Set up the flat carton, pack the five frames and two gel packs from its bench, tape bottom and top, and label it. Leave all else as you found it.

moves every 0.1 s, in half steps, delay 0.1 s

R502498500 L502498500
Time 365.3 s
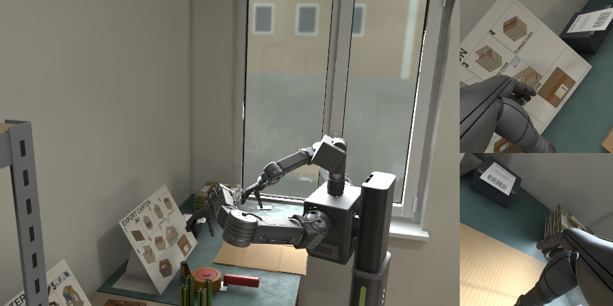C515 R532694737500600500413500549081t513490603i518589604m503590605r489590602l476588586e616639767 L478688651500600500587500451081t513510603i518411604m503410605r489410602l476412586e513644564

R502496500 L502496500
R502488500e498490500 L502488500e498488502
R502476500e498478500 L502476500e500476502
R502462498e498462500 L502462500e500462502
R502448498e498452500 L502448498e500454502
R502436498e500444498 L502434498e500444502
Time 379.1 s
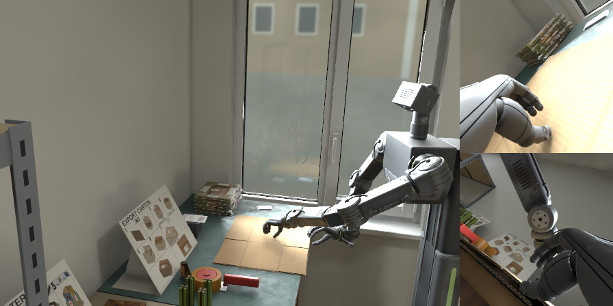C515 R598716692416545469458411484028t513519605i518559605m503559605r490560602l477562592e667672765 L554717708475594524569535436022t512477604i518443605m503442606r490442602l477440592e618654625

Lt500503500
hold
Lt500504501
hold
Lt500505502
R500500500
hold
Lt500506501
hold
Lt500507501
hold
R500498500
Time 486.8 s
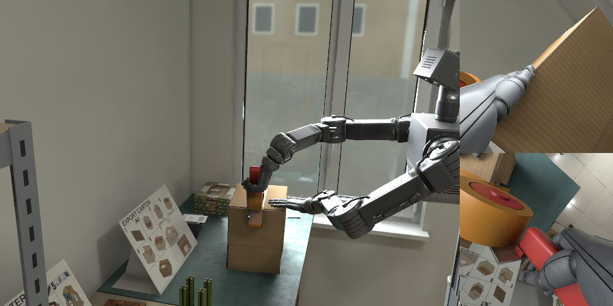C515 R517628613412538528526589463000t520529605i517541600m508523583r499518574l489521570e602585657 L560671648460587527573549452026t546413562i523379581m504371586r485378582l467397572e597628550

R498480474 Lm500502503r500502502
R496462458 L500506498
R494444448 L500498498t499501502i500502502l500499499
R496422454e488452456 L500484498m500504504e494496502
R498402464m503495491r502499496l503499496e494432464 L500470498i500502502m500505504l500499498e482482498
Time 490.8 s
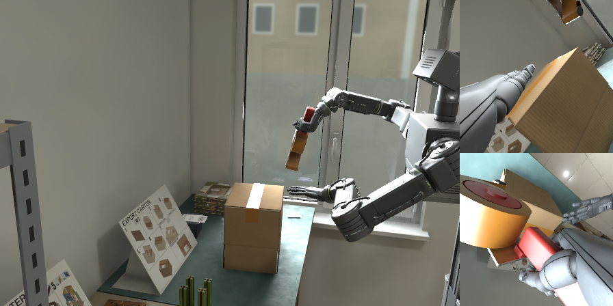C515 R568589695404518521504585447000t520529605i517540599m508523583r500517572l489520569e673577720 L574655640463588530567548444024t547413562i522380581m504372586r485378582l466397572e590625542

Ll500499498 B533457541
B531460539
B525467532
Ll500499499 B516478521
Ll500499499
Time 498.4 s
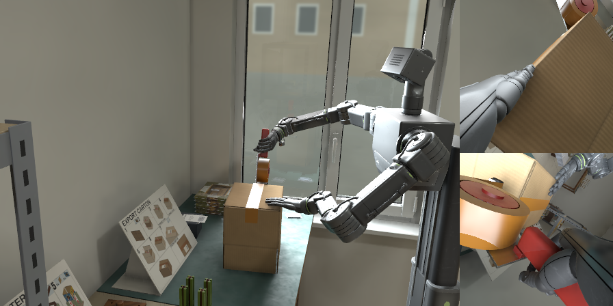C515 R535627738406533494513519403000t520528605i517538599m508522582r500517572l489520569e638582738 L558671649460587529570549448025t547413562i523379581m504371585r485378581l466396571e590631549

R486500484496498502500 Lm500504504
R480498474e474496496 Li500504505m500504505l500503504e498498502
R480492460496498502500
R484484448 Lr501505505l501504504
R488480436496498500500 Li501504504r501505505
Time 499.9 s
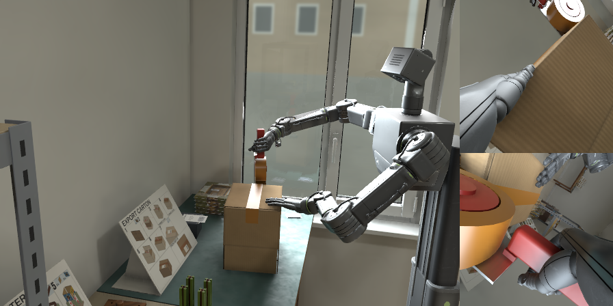C515 R528621716405531492514518403000t519525606i517532596m508521581r499518573l489523571e636580738 L558671649460587529570549449025t547413562i522379581m503371585r485379582l466397572e590631549

Li501502500m501502502l501502502
Lm501501502r501504505
R500492494492504502500
R494488494492508506500 Lm501502503
R490480492494512508500 Lm501504505r501504505
R488472490496514508500 Li500501503r502504505
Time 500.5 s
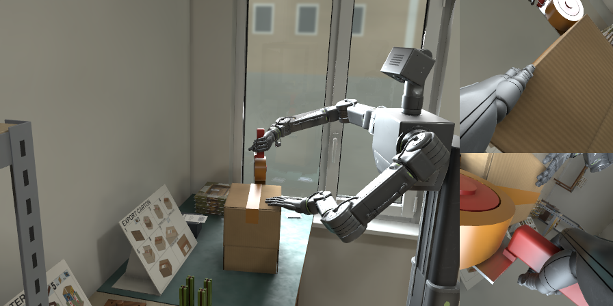C515 R528620716404529494512518402000t519525606i517532595m508521581r499518573l489523571e637580738 L557671649460587528571549449025t547413562i523380579m503370584r484378581l466397571e590631549

R490464488496512508500 Lm502505505l501503503
R494458486498508504500 Li500502503r503503504
R496458486 Lm502505505
R498462488498502500500 Li500502503r503504504l501502503
R500470490 Li500503504m502505506r503504505
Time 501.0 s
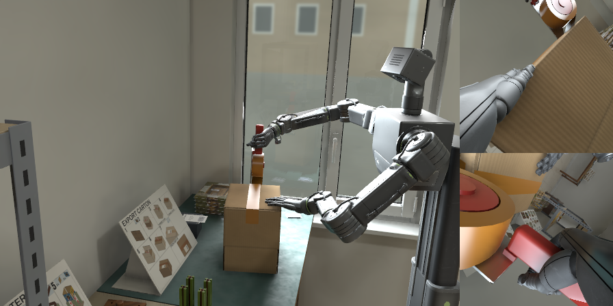C515 R526614714403526499506521402000t519525606i517532595m508521581r499518573l489523571e638579738 L557671649460587528571549449025t547413562i523379580m503371585r485378581l466397571e590631549

hold
Lm503505506r503503503
Lr503504504
Li500503504
Lr502504504
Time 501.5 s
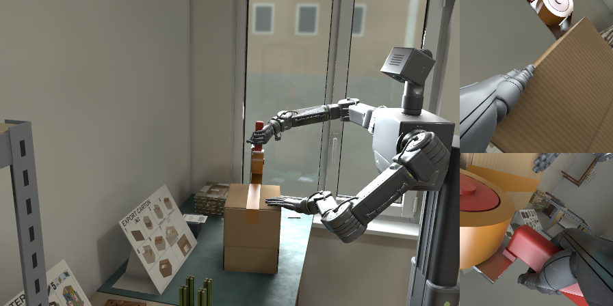C515 R525612714403525499506522403000t519525606i517532595m508521581r499518573l489523571e638579738 L557671649459587529571550449024t547413562i523380581m503371586r485379583l466397572e590631549

Li500503504m503504504r502503503l502501502
R498490490494502500500 Li500502503
R492482484498504500500
R486472472504504500500 Li500502502r502503502l501503504
R484466460510504498500 Li500504505r502503502l501504504
R484466448516502498500 Lr502502501l500501501
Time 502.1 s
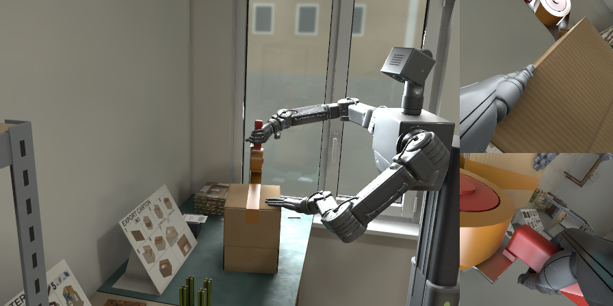C515 R524609711403525501506526404000t519525606i517531595m508521581r499518573l489523571e637578738 L557671649459587529571550449024t547413562i523380582m504372586r485379583l467397573e590631549

R488470438520502498500 Li500503503r502502500
R492480432522502498500e476472492 Li500504504r502501499
R494488428522502498500 Lr502500498
R496494426522502498500 Li501502502r502502500
R496500424520502498500 Lr501502500
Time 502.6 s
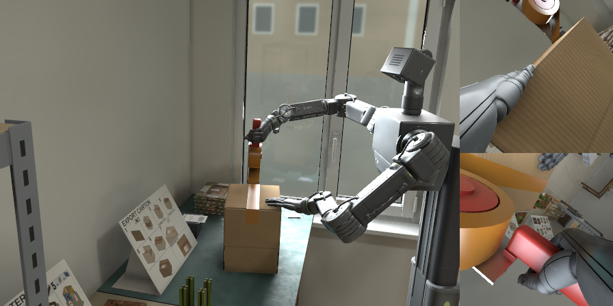C515 R521606700404526506506544410000t519525606i517531595m508521581r499518573l489523571e632573737 L558671649460587529571549449025t547413562i522379581m503371585r486378580l467396571e590631549

R496504424518502498500e464476488 Ll500502501
R496508424516502498500e460484486 Lr500501501
R496508424512502500500e460490486 Li501503503r500501502
R496508424510502500500e456486482
R496510424506502500500 Li501504504r500501503l501503503
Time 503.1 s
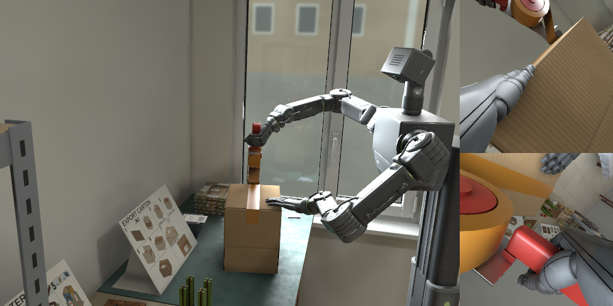C515 R520606687404526510507558419000t519524606i517531595m508520581r499518573l489523571e624568734 L558671649460587529571549449025t547413562i522379580m503371585r486379580l466397571e590631549

R494514426504502498500 Lr499501503l501502503
R492516430504502500500
R492516432506502500500 Li500504504r499502503l500502503
R494516438506502502500 Li500504505r499502503
R494514448504502502500 Lm502505505
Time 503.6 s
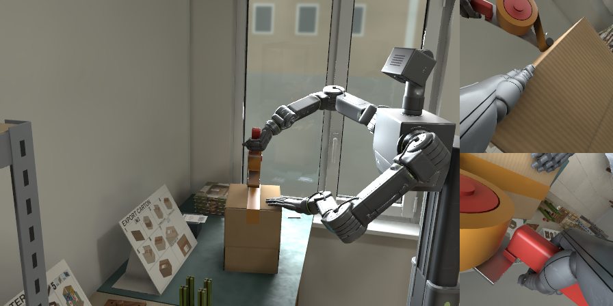C515 R519608673404526513508565424000t519524606i517531595m508520581r499518573l488523571e614565729 L558671648460587529571549449025t547413562i523379580m504371585r486378581l467397571e590631549

R496510464 Li500504505r499502503
Lm502505505r498502503l499502502
hold
Lm502505506
Lr499504505
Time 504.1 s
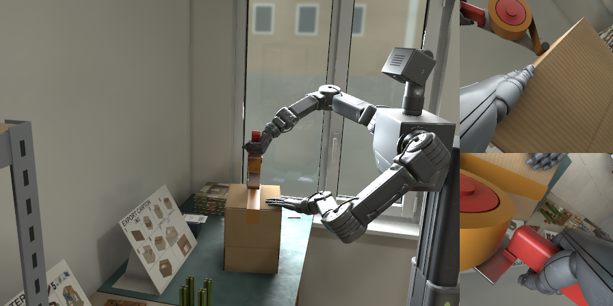C515 R519609668404526514507567426000t519524606i517531595m508520581r499518573l488523571e611564727 L558671648460587529570549449025t547413562i522379581m504371585r485378582l466397572e590631549

Lr499505505l500501502
Li500505505r500505505
R498508494496500500500 Lm503504504r500504504
R496510482498500498500e484498490 Lm503505505r500502501l500501501
R494514462502498498500e468496478 Lm503504504
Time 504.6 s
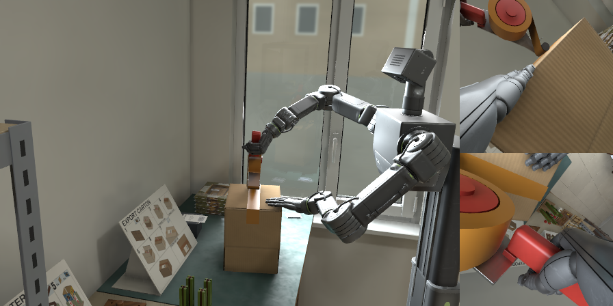C515 R519609667405526514508567427000t519524606i517531595m508520581r499518573l488523571e610564726 L558671649460587529570549449024t547413562i522380581m503371586r485379582l466397572e590631549

R492516440504498498500e454492466 Ll500501501
R492518420506498498500e442496456 Lm503504504
R490518404506500498500e432496444 Lr500501501
R490518394506500500500e426498432 Ll500501500
R490516390504500500500e426502426 Li501504504r500500501
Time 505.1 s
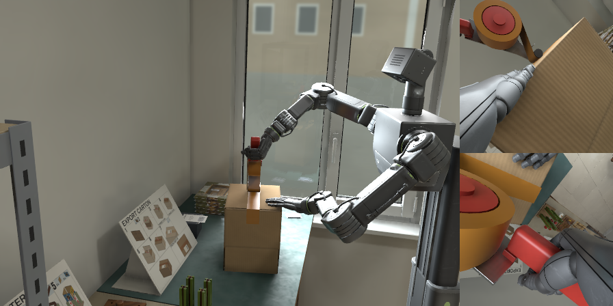C515 R518611652405528514511573432000t519524606i517531595m508520581r499518573l488523571e599561716 L558671648460587529570549449025t547413562i522380581m504371586r485379581l466397572e590631549

R490516386504500502500e426502416 L502510498498502494500
R490516386504500502500e430504412 Lr500501502l500501500
R490516386504500502500e434504406 Li500504505r500502502l500500499
R492518386504502502500e440508404 Ll500501499
R492518388504502502500e446510402 Lr500502502l500501499
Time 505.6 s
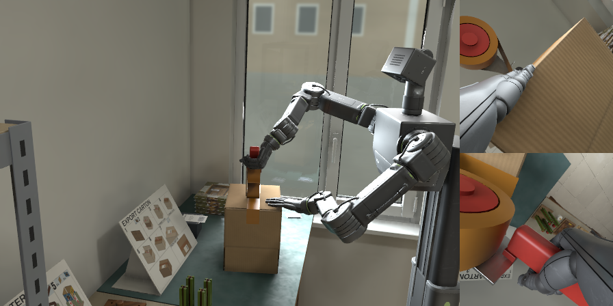C515 R516614630405527516512578438000t519524606i517531595m508520581r499518573l488523571e585559698 L558671648460587529570549449025t547413562i523379581m504371586r485378581l467397572e590631549

R492516390504500502500e452512398 Ll499500498
R492516396504500500500e460512402 Li500504504l499500498
R492516402504500500500e466514404 Li500503504r500502503l499499497
R494516412506500502500e472516408 Ll499499496
R494514422506500502500e480512418 Li500504504l499498496
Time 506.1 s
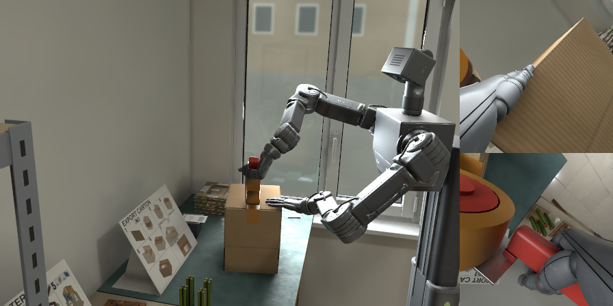C515 R514616611405527518512582445000t519524606i517531595m508520581r499518573l488523571e577560678 L558671648460587529570549449025t547413562i523379581m504371585r485377581l467396570e590631549

R496510440512500500500 Li500507507r500502502l499498495
R496504460522500500500 Li500507506m502505505l500500501
R498500478530502498500 Li500505505r499502502l501503504
R500498490536500498500 Lr499503503l501503505
R502496494538500498500t490516496 Li499505506m502505506r499504504
